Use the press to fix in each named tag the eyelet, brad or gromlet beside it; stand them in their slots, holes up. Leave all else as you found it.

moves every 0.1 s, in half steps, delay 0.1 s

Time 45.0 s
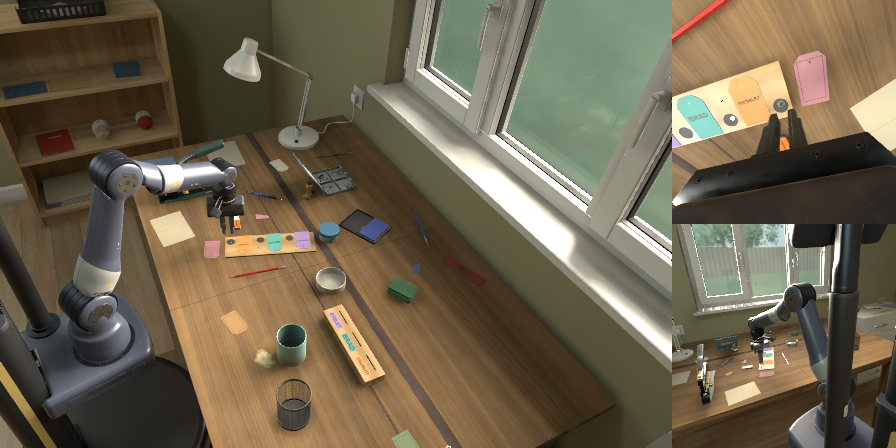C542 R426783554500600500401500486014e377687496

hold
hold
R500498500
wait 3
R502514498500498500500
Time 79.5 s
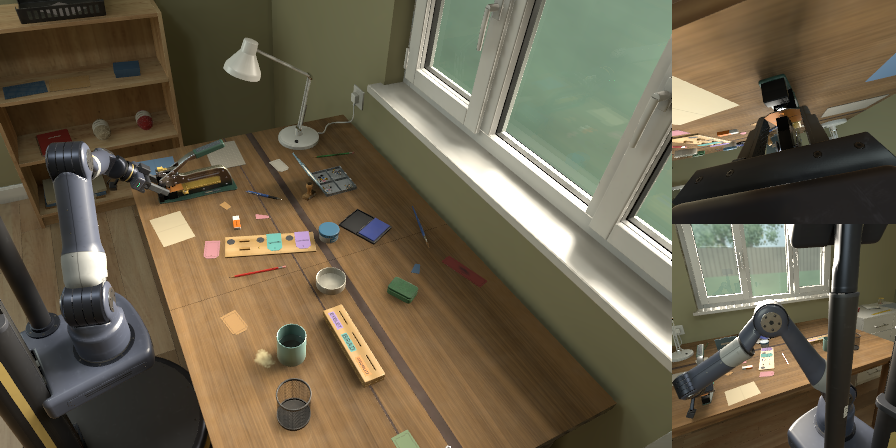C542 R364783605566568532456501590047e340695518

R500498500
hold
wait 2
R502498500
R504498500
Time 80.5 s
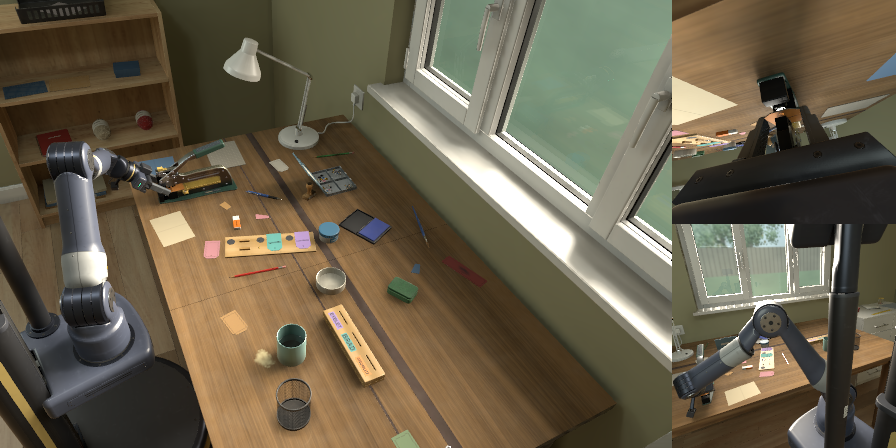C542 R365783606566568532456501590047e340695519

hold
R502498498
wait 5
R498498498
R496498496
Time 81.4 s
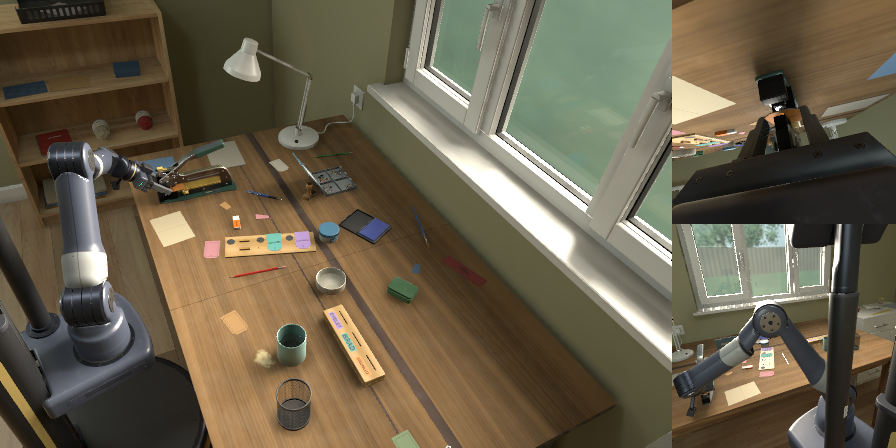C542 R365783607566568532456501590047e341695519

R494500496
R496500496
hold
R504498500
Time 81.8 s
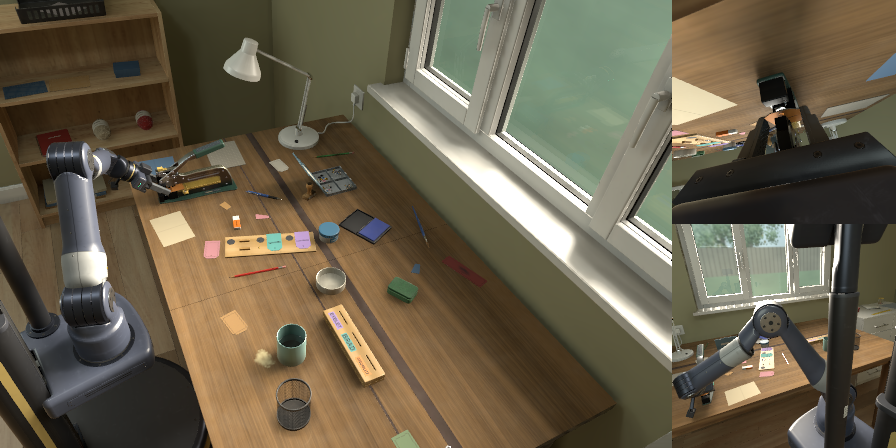C542 R364783606566568532456501590047e340695518

R506498500
R506498500
R504498500
hold
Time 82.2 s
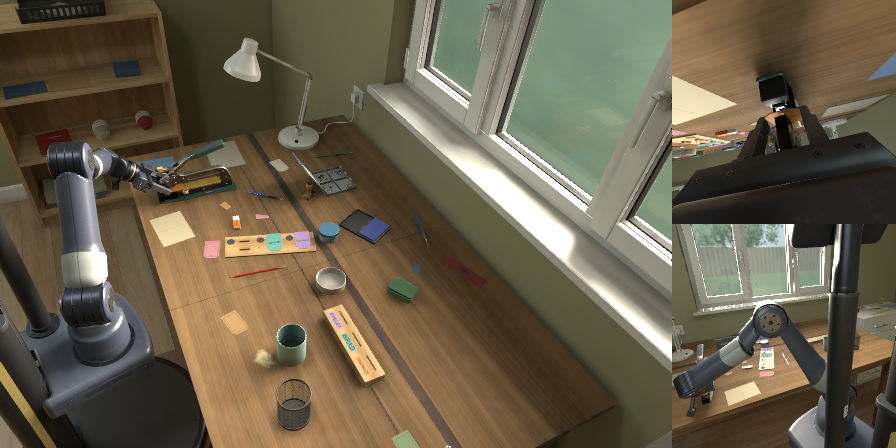C542 R365783606566568532456501590047e341695519

hold
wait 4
R500500498500500500517
hold
hold
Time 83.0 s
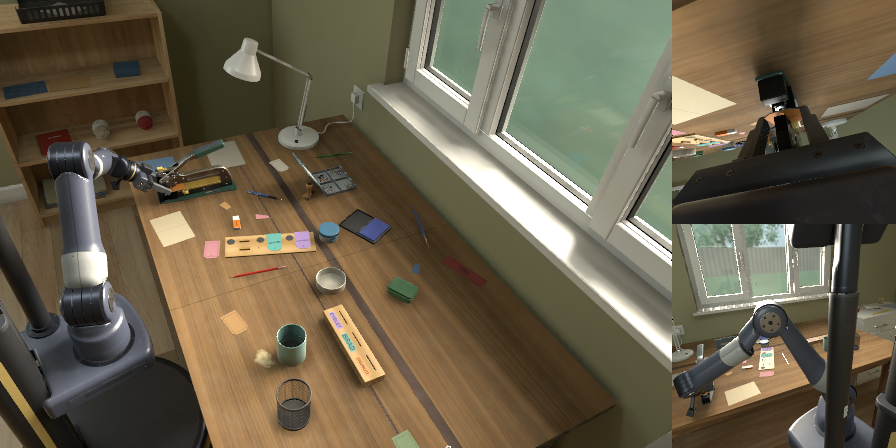C542 R365783606566568532456501590057e341695519

hold
hold
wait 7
R484496491
R467494483500500500460
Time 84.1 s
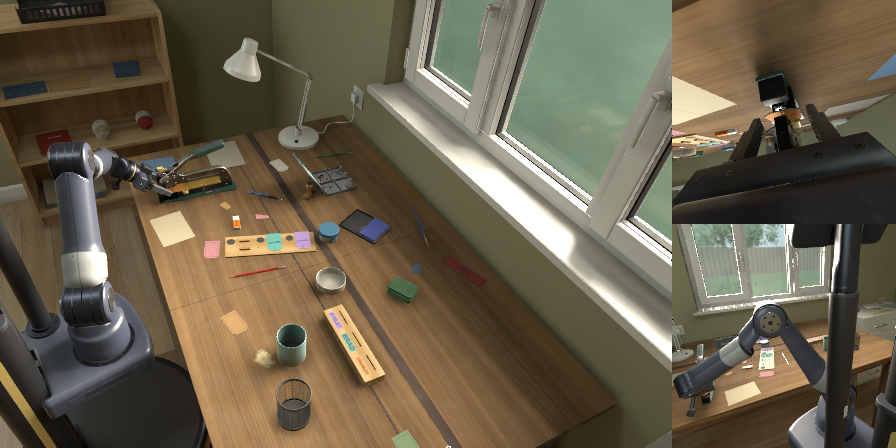C542 R365783606566568532456501590064e340695518

R451484474500500502460
R447472472500500504460
R461440478498500506460
R480412489496502508460
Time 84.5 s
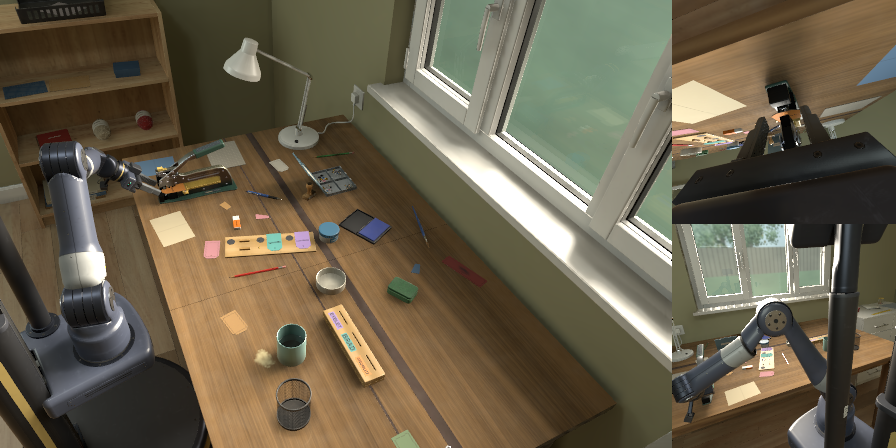C542 R354778601565569532455501590040e337692512

R494396494495502512465
R504396498495500512500
R522398507498500510500
R541408518498500508500
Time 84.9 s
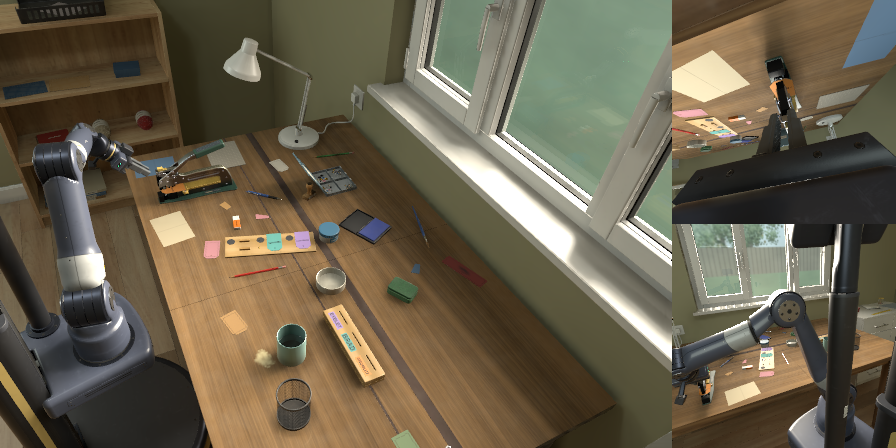C542 R355754601559575529456500590000e341687505

R565426529
R579442535
R588450540500502500500
R588458542
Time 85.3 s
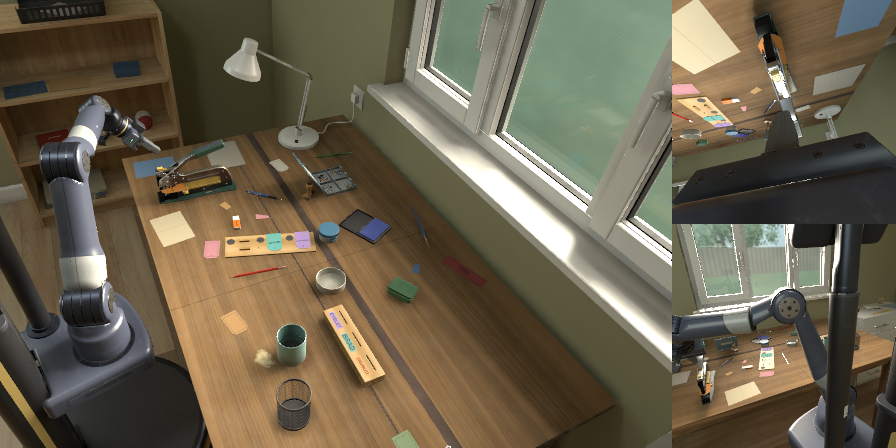C542 R370740609557577528456500590000e347688508

R594470542500500500500
R596484542
R596500544
R594516544
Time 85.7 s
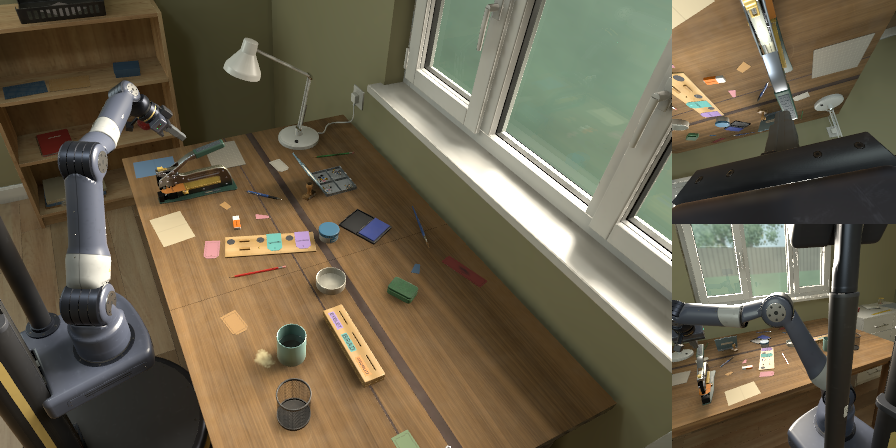C542 R391736619557577528456500590000e354694518

R590524542
R584528538
R561536527
R539542516
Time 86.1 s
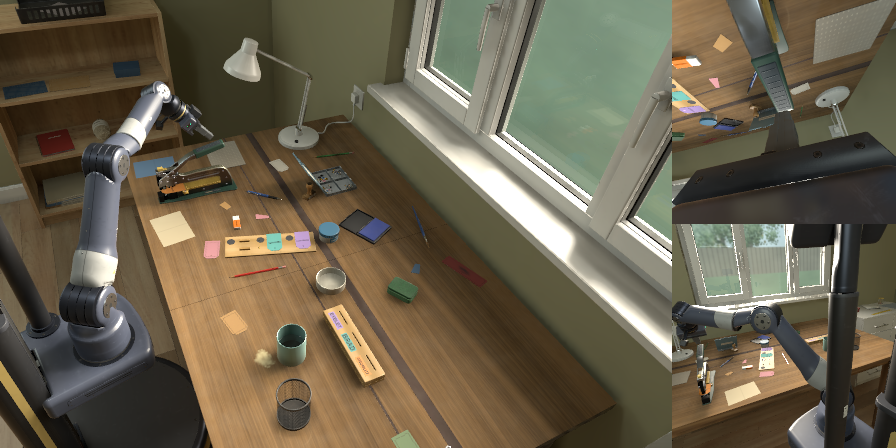C542 R408743627557577528456500590000e362702527

R522540511
R516538507
R510536502
R504530498
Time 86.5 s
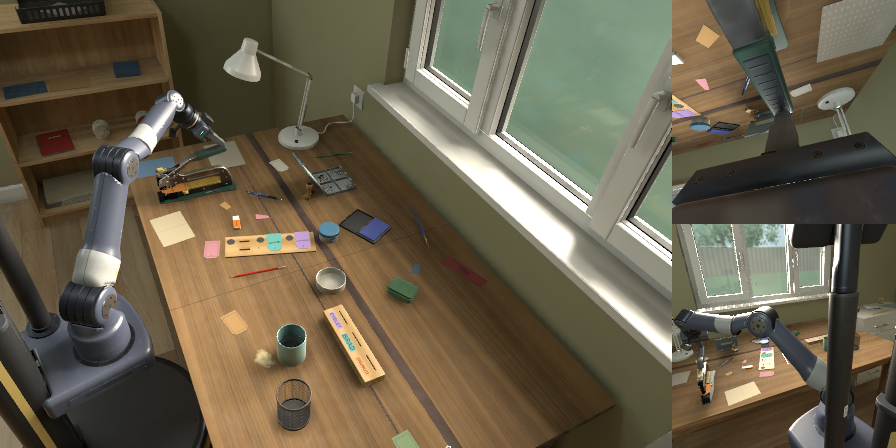C542 R412751629558576529456499590000e363704529

R502532498
R502540498
R502546498
R502552498
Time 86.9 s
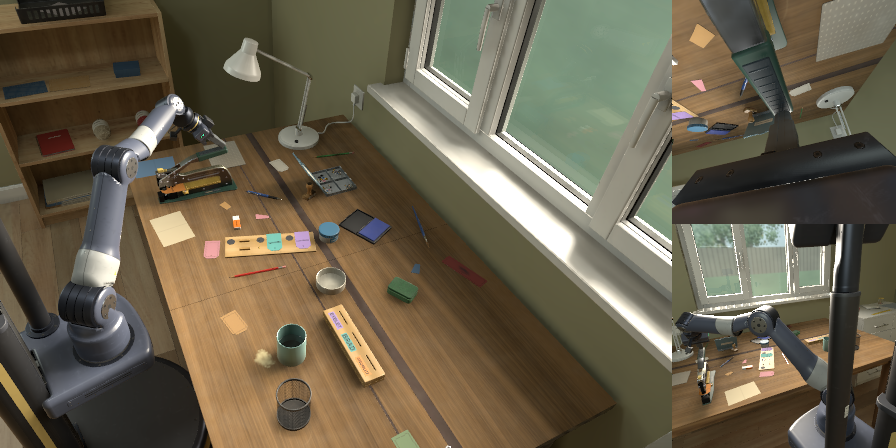C542 R412751629559575531456498590000e363704528

R504560500
R504566500
R504542500
R502534500
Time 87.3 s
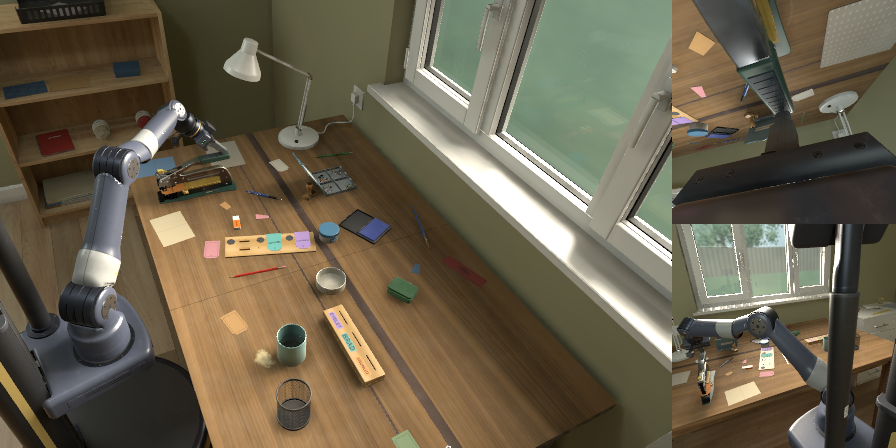C542 R412756629558576530456499590000e363705529

hold
R502532500
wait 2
R500514500
R500494498
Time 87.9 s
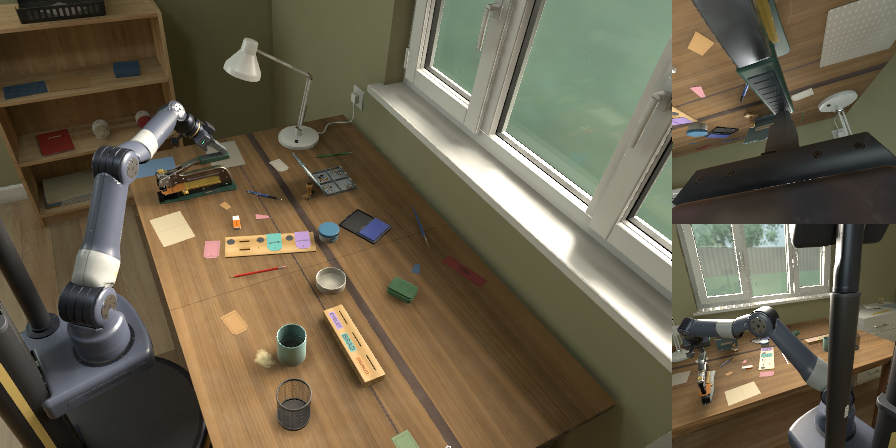C542 R412756629559575530456499590000e363705529

R496468496
R488440493
R469422483
R451422474
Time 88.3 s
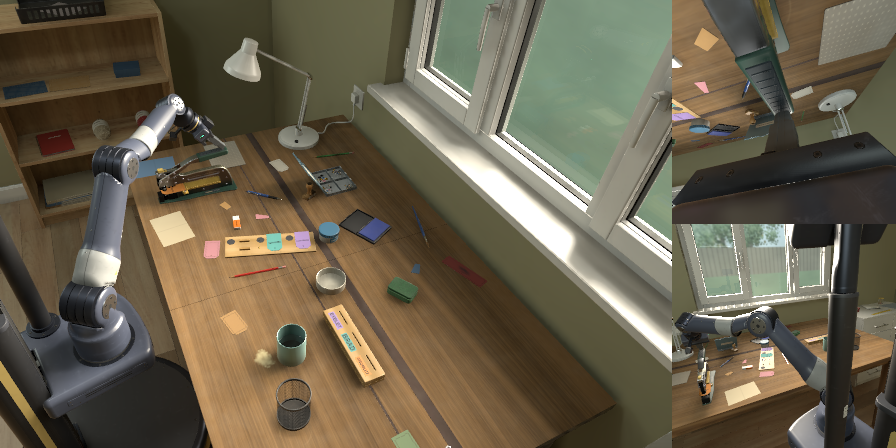C542 R409745628557577529456500590000e362703527

R432438463
R416458456
R408474454
R406486454500500500540
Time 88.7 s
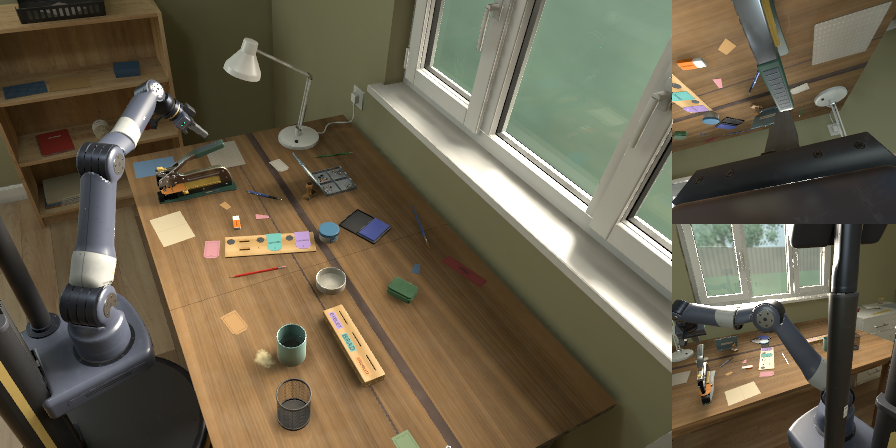C542 R392736620557577529456499590000e354694518

R406502452500500500540
R408518452500500500540
R412532456500500500540
R416540458500500500540
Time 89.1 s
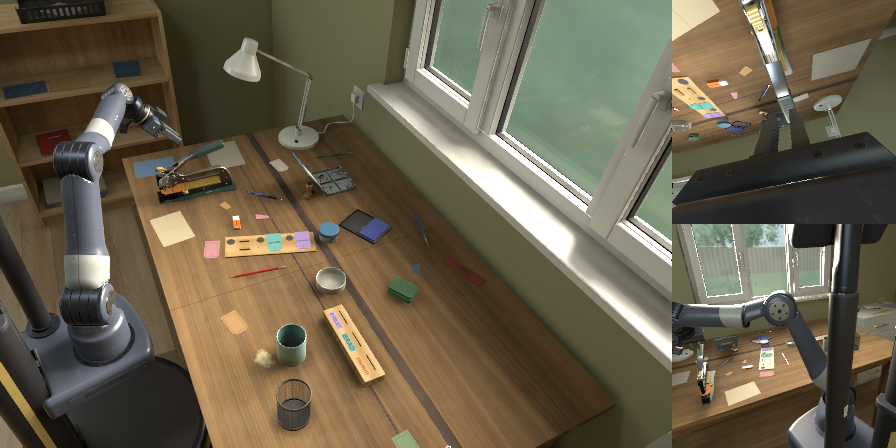C542 R374738611558576529456499590027e347688508

R420546459500500500535
R422554461
R437570469500500498500
R459584478502500494500
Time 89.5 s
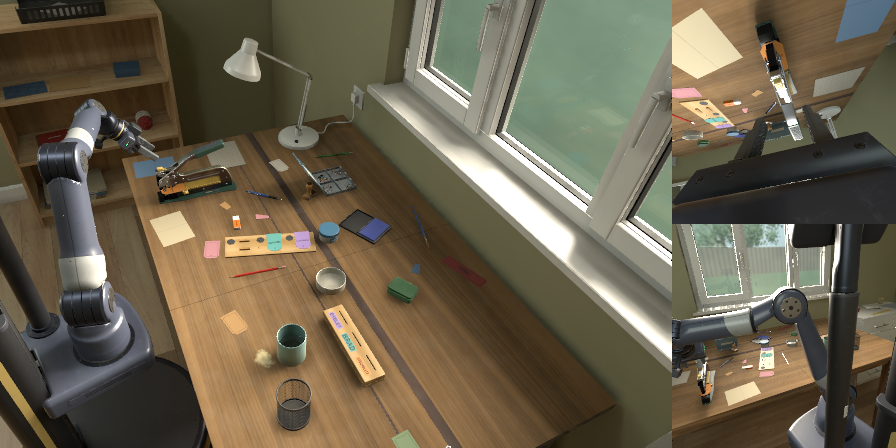C542 R355752602559575529456500590066e341687505

R484594491504500492500
R502598500504500492500
R512588505504500492500
R514576505504500494500
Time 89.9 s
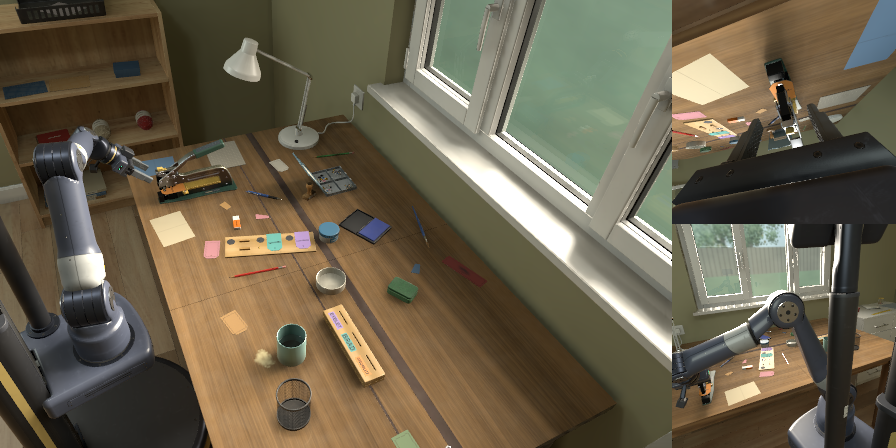C542 R354770601563571531456500590066e338691511

R512552505502500496500
R508528502
R504512500502500498500
R502506498
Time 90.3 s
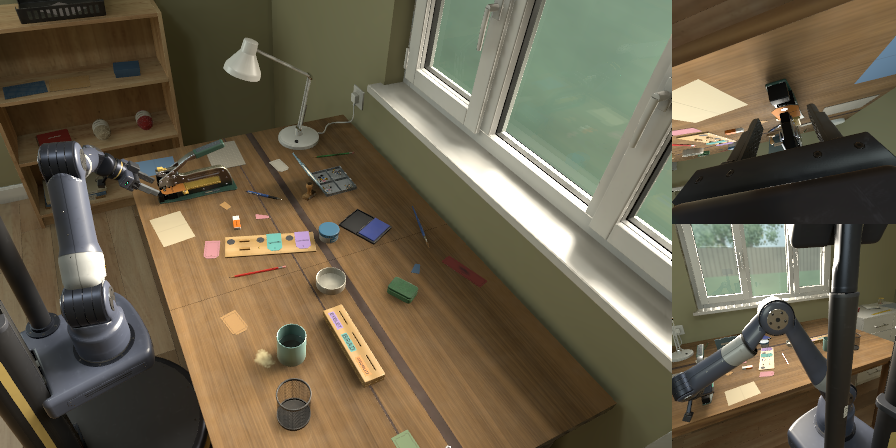C542 R356780602565569532456499590066e337693515

hold
hold
hold
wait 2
R512504505
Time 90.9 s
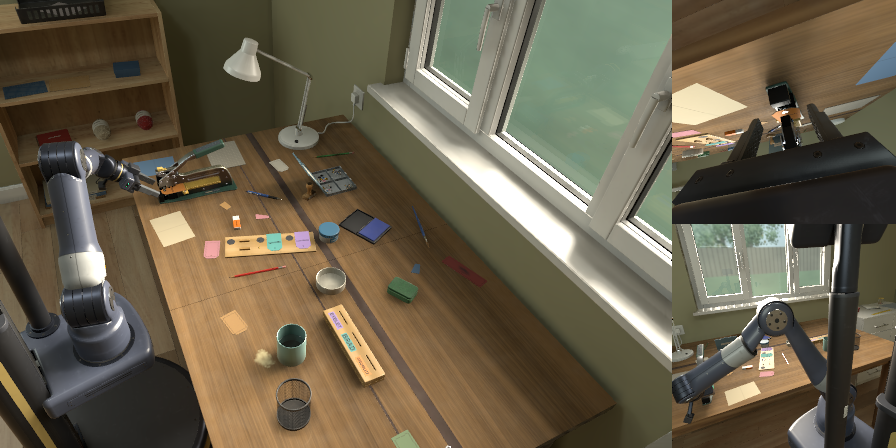C542 R356780602565568532456499590066e337693515

R526512511
R533516515502498498500
R533514515
R530510511502500498500
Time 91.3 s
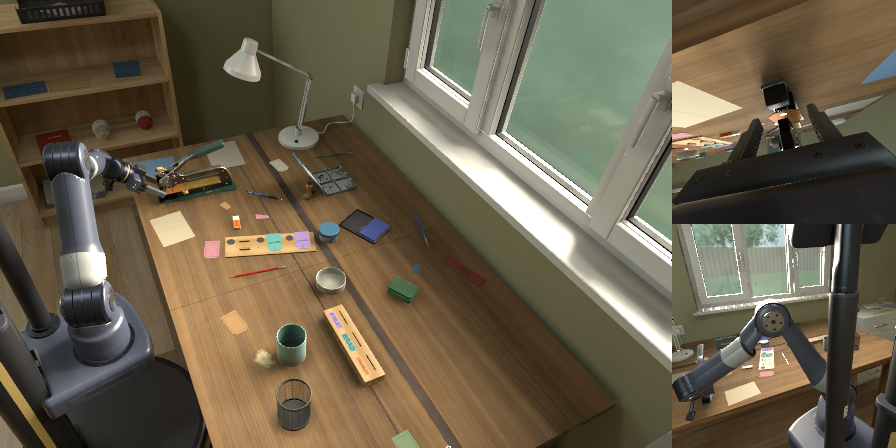C542 R362783605566568533455499590066e339695518

R520504507
hold
R504498500
R502498500500500500460
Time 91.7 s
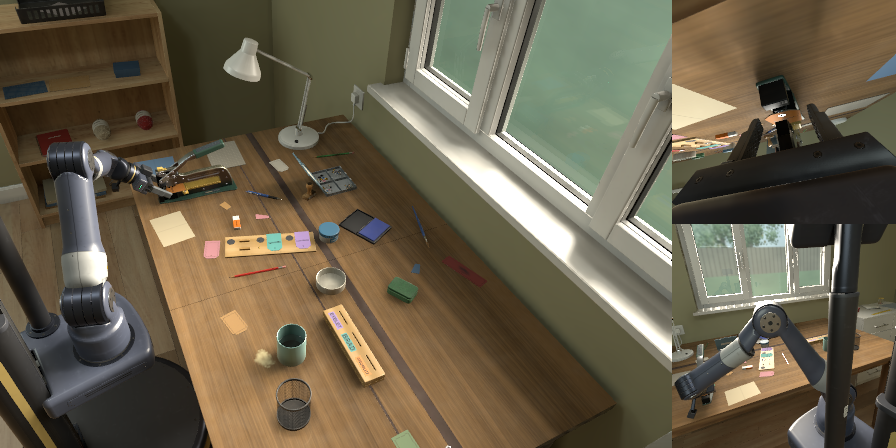C542 R365784606566567533456499590066e340696519

R500498498500500500460
R500498498500500500460
R500498498500500500460
R500498498500500500460
